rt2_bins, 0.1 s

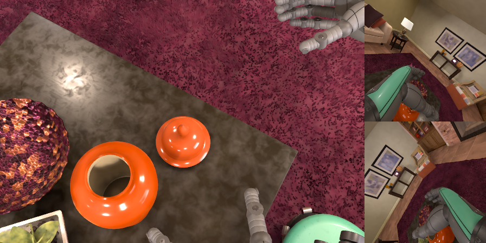R 469 -259 1171, 83 54 -17, 48 -83 -30, 91, tips 15 -6 124, 21 99 125, 4 100 125, -12 101 122, -28 100 104. L 498 51 1191, 66 -69 -30, -72 -69 1, 96, tips 15 12 123, 21 -106 124, 4 -106 125, -13 -107 122, -28 -104 102. Camera 497 122 1632, 14 -36 -92, -94 -35 0

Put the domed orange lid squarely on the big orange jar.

0 137 125 123 119 129 133 66 128 132 128 128 124 128 128 124 128 128 124 128 128 128 128 128 128 128 128 128 128 0 128 128 128 128 128 128 128 128 128 128 128 128 128 128 128
